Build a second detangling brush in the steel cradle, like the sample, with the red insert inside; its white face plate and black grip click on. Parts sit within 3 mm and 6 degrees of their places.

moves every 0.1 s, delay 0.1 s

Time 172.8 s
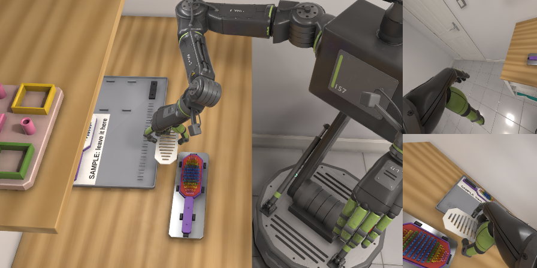C552 R476752435500600500400500505037t514511615i515581614m506545562r490543556l478542551e492704510 L570685347501600501570499572096t515512623i521394624m504394625r487393622l472396602e653670345

R519510467
R511512483
R504512495
R501507500
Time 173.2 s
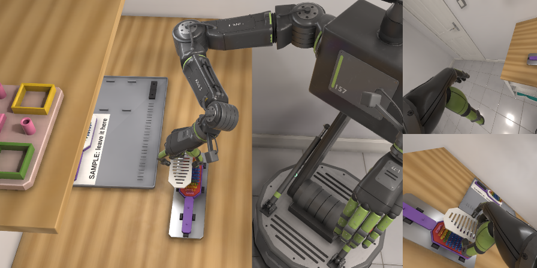C552 R485756420500600500400500505037t514511615i515581614m506545562r490543556l478542551e491707494 L570684347501600501570499572096t515512623i521394624m504394625r487393622l472396602e653670345

hold
hold
hold
hold
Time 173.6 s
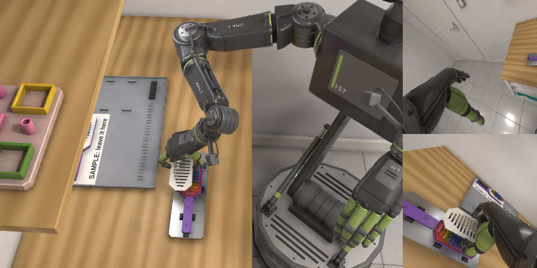C552 R485758420500600500400500505037t514511615i515581614m506545562r490543556l478542551e491708494 L570684347501600500570499572096t515512623i521394624m504394625r487393622l472396602e653670345

hold
R500500501
R500500502
hold
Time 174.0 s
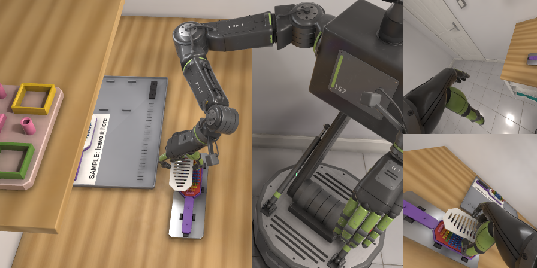C552 R485758420500600500400500505037t514511615i515581614m506545562r490543556l478542551e491708494 L570684347501600501570499572096t515512623i521394624m504394625r487393622l472396602e653670345

hold
hold
hold
hold
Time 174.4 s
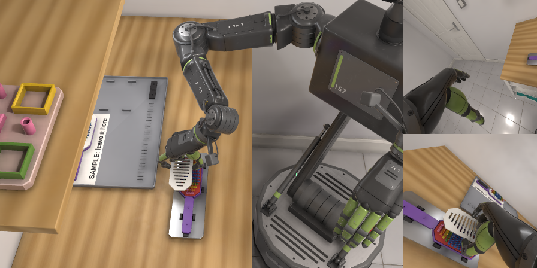C552 R485758421500600500400500505037t514511615i515581614m506545562r490543556l478542551e491708494 L570684347501600501570499572096t515512623i521394624m504394625r487393622l472396602e653670345

hold
R509499499
R517500498
R517503499
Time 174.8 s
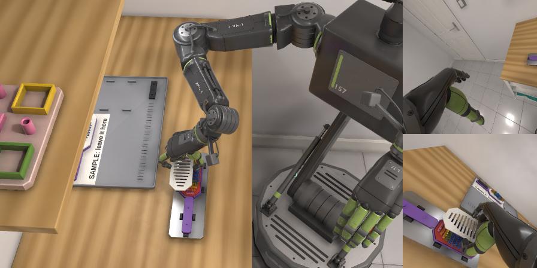C552 R486758420500600500400500505037t514511615i515581614m506545562r490543556l478542551e491709494 L570684347501600500570499572096t515512623i521394624m504394625r487393622l472396602e653670345

R512505500500501500500
R506503500
R502500500
hold
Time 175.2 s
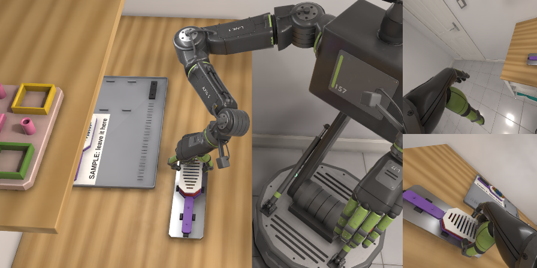C552 R491760420500600500400500506037t514511615i515581614m506545562r490543556l478542551e492710491 L570684347501600501570499572096t515512623i521394624m504394625r487393622l472396602e653670345

hold
R500500501
R500503501
R501505501
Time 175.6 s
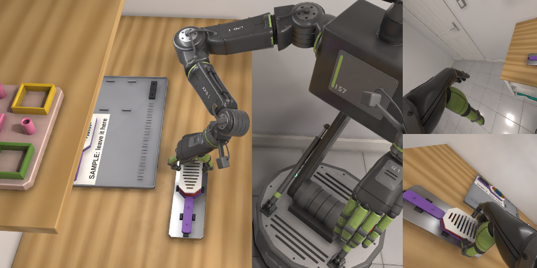C552 R491760420500600500400500506037t514511615i515581614m506545562r490543556l478542551e492710491 L570684347501600501570499572096t515512623i521394624m504394625r487393622l472396602e653670345

R501505500
R501504500
R500504501
R500504501
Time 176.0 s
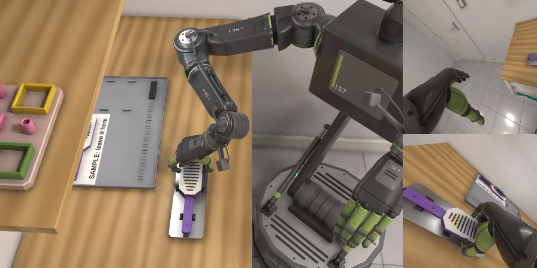C552 R491763420500600500400500506037t514511615i515581614m506545562r490543556l478542551e492712491 L570684347501600501570499572096t515512623i521394624m504394625r487393622l472396602e653670345

R500505501
R501504501
R501504501
hold
